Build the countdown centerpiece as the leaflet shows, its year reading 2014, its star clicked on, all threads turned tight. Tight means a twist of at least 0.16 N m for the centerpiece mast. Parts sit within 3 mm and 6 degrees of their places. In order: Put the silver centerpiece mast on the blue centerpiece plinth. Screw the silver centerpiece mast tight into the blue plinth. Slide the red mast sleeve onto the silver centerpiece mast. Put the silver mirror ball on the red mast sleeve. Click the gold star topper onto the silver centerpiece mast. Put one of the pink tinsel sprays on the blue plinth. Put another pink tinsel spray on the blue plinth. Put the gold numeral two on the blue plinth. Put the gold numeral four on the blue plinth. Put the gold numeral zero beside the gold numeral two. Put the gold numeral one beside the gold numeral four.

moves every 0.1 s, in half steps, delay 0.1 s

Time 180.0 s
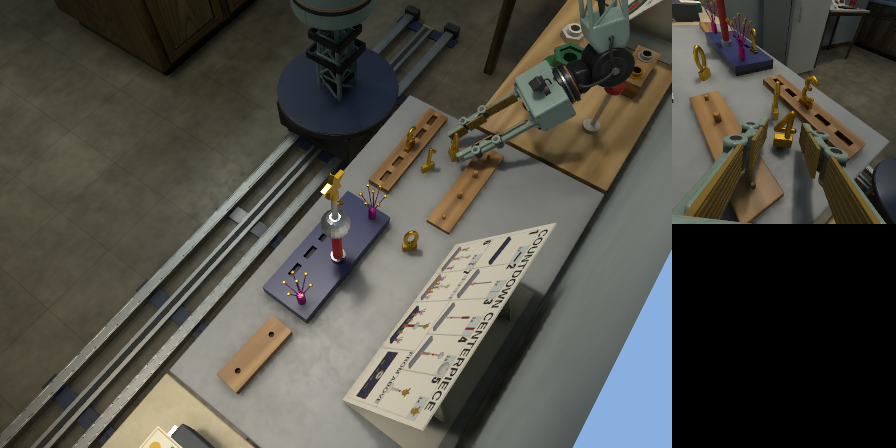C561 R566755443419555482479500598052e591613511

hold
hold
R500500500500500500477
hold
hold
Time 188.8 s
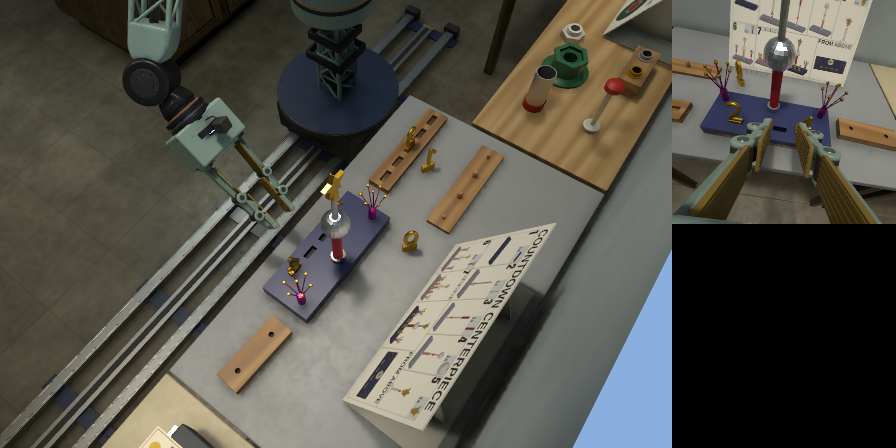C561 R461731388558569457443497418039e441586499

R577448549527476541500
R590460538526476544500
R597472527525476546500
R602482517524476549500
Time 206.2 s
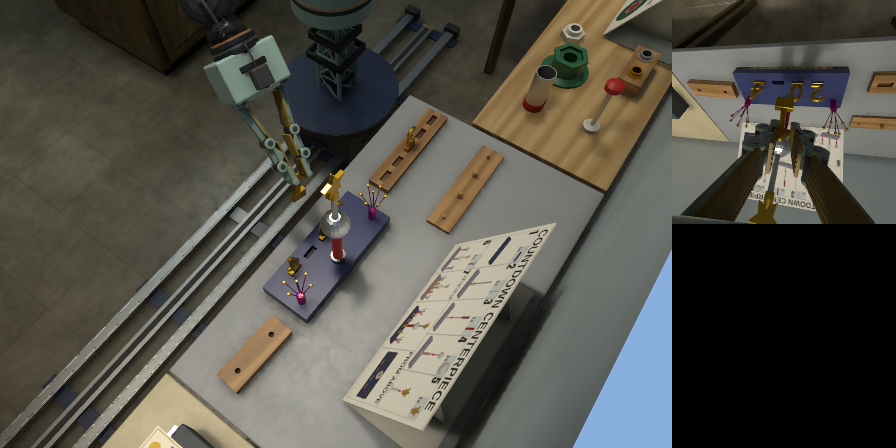C561 R472713394539575447575507565018e461560514

R510586437501480491500
R512578451500484494500
R511568464498490494500
R507552478497496497500
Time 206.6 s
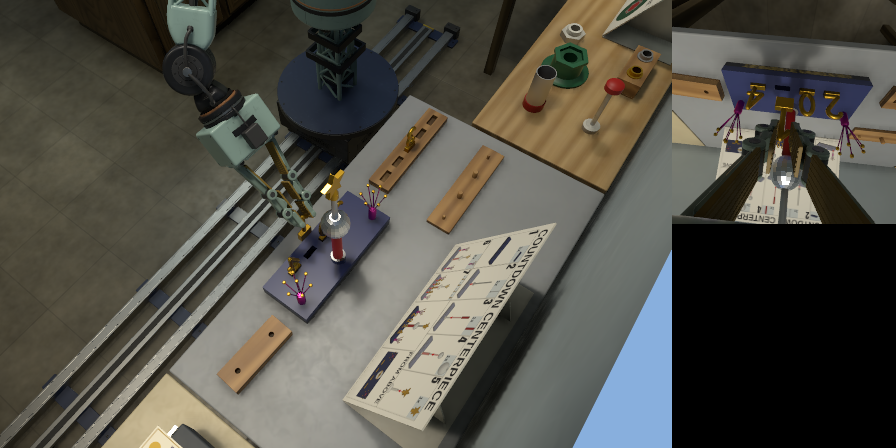C561 R473731381551575457564500577018e454583497

R504540488
R505520496
R504506499
hold
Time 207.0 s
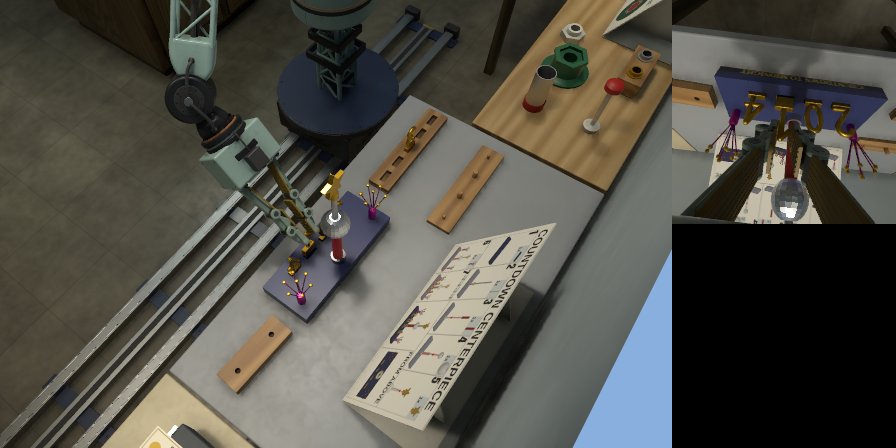C561 R474739378553574458562500578018e452592492

R502500499
hold
hold
hold
R502504499
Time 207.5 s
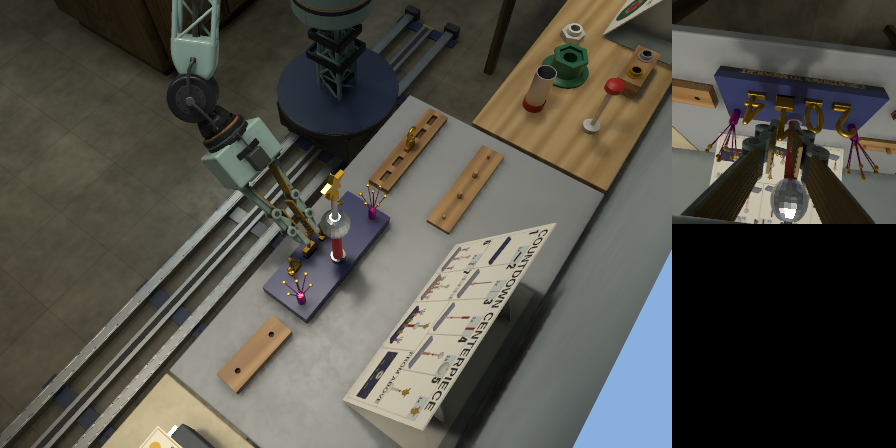C561 R474739378553573457563500578018e453591492

R502508499
R502512499
R500512500497500499500
R500512500
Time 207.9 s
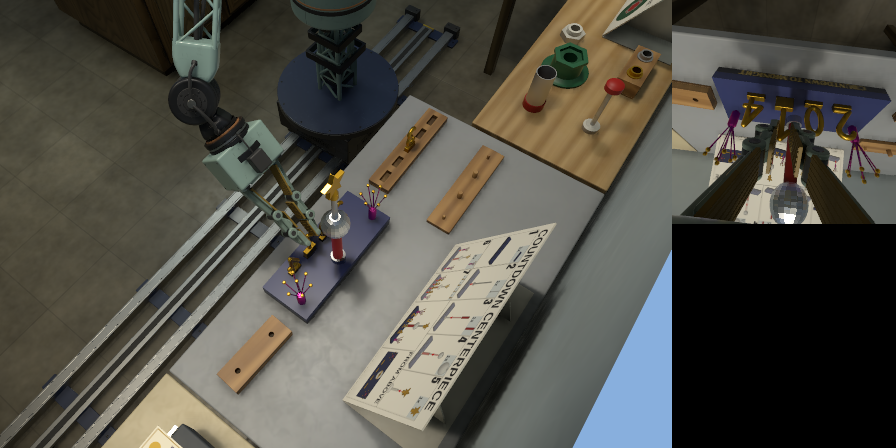C561 R474741378553573457563501578018e453593491

R501512502
R501512502
R500512500
R500510500
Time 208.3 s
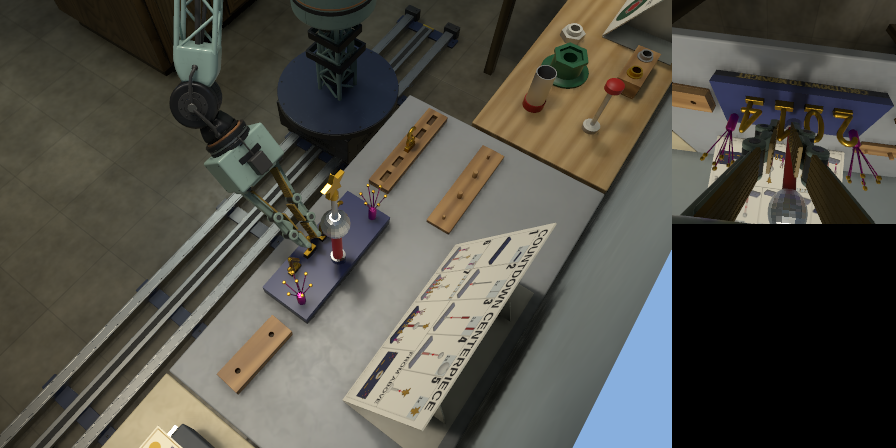C561 R474744378553573456563501578018e452594491

R500506500
hold
hold
R500502500501500502507
hold
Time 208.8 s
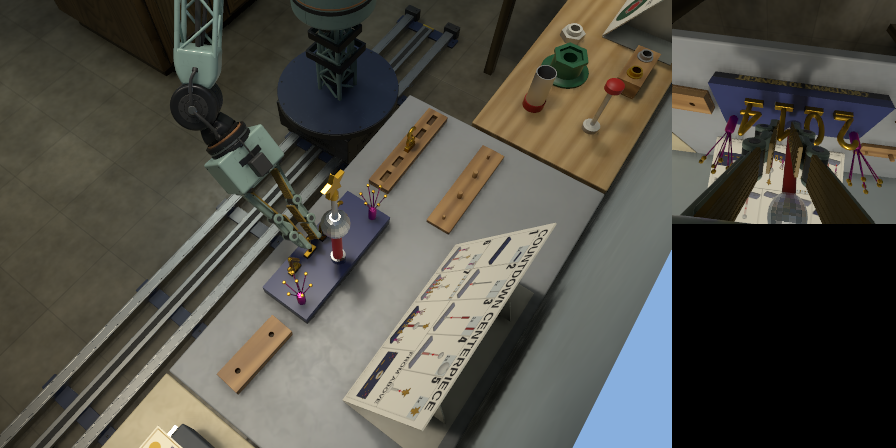C561 R474745378553572456563501578018e452595490

hold
hold
hold
hold
R489484510
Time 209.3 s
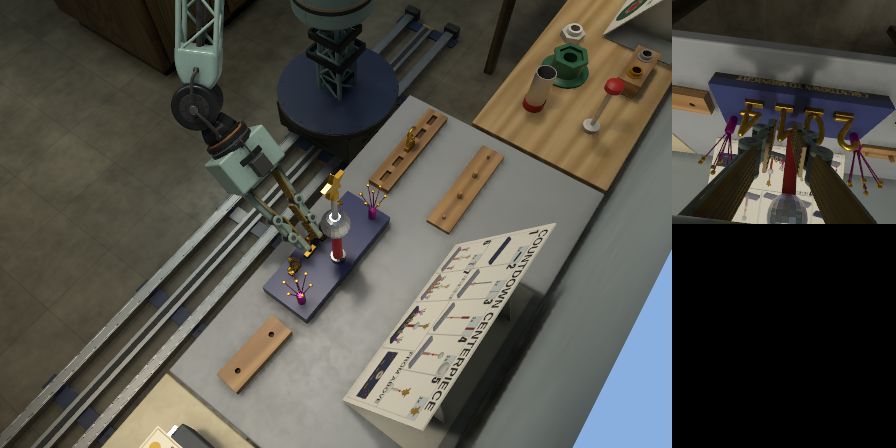C561 R474745378553573457563501578025e452595490

R475464519
R462442530
R457434534502500499500
R458424536
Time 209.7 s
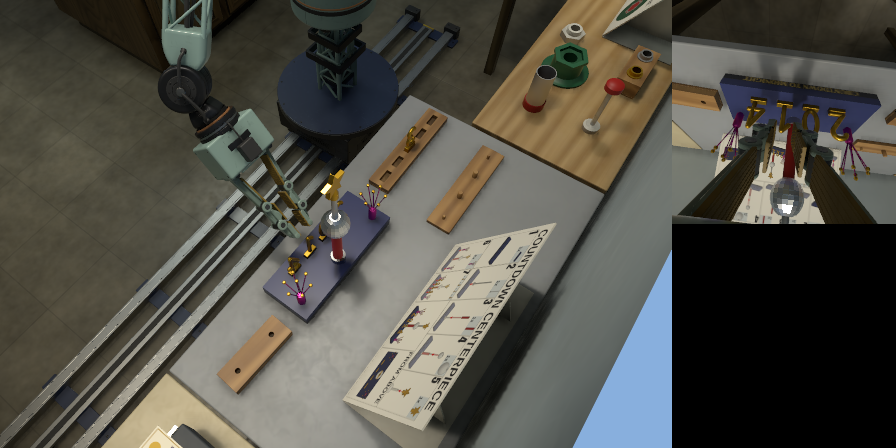C561 R468736383552573456563502578025e450589495

R459416534
R462416530
R464416530
R471426525
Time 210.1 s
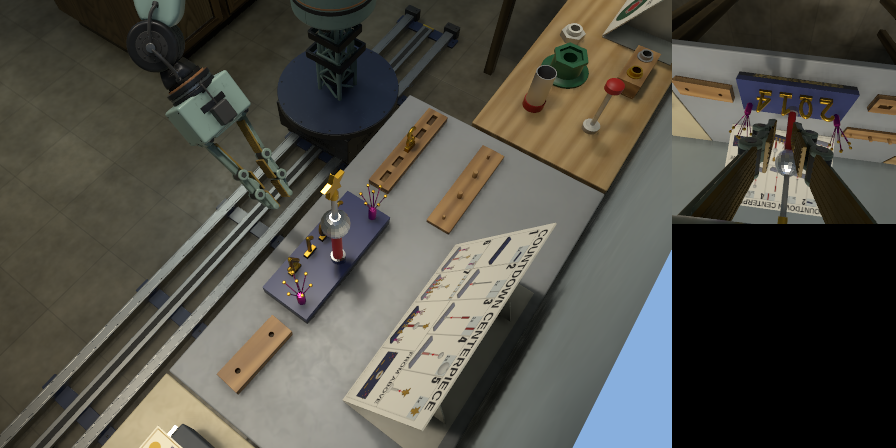C561 R460718390552573455564502577025e447576505

R475438519
R484456514
R488468508
R493482505
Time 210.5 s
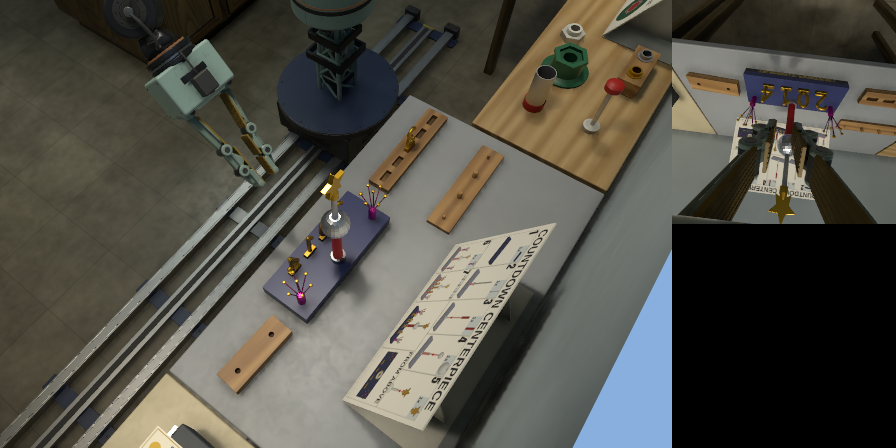C561 R455706394552573456563501577025e446567513

hold
hold
hold
R498500501500500500540
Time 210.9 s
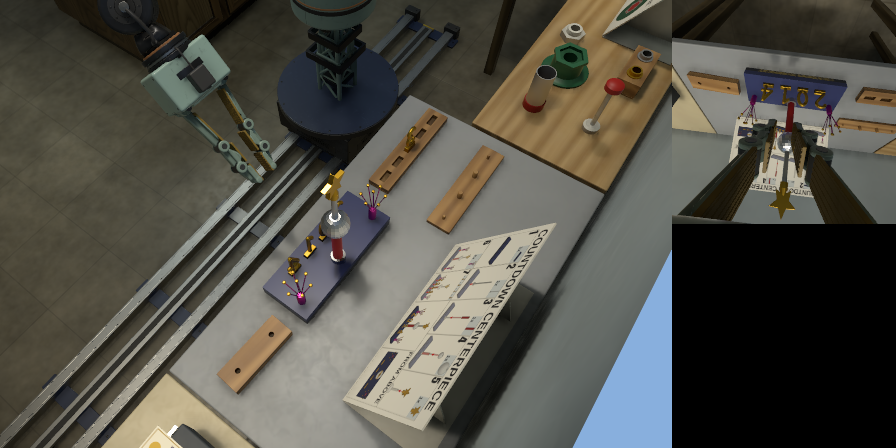C561 R455705395553573457563501578025e445566514

R498500501500500500540
R500500500500500500540
R500500500500500500540
R500500500500500500529
R500500500
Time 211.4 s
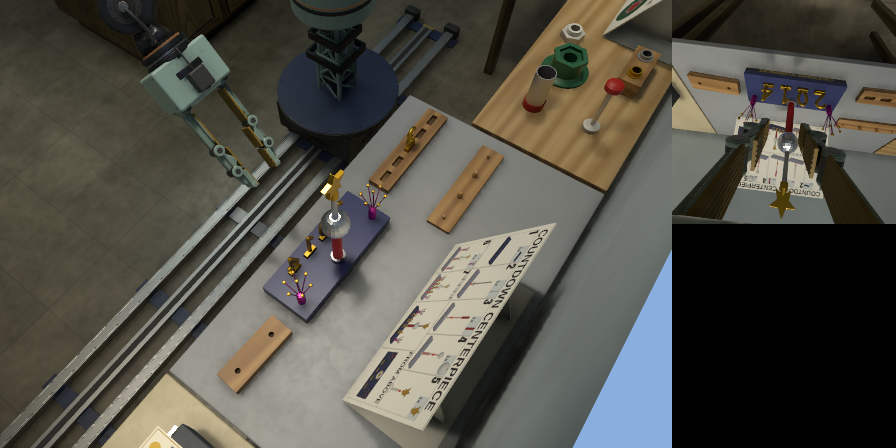C561 R454705395553573457563501578055e445566514

hold
hold
hold
hold
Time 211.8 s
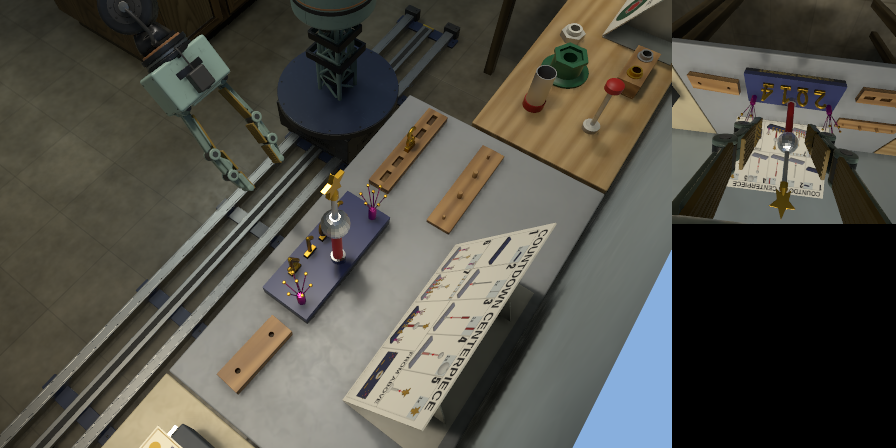C561 R454705395553573457563501578070e445566514

hold
hold
hold
hold
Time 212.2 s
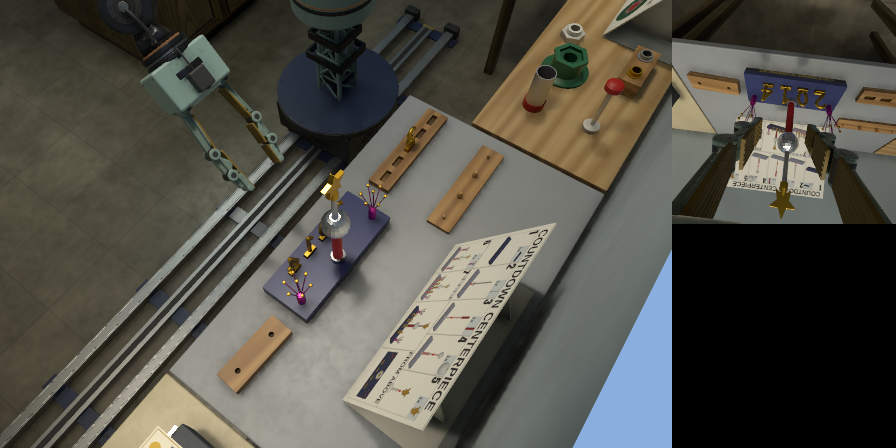C561 R454705395553573457563501578070e445566514

done
